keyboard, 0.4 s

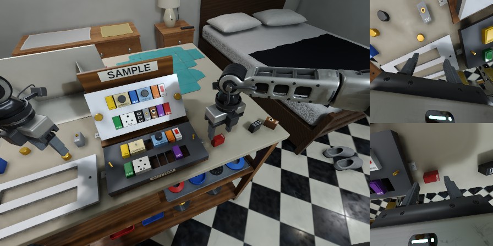R 119 439 349, 0 100 0, 89 0 46, 62. L -370 389 252, 1 100 0, 97 -1 -26, 62. Base. Head -8 48. Camera 505, 0 75 66, 100 0 0

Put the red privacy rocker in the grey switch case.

R> f28 q1
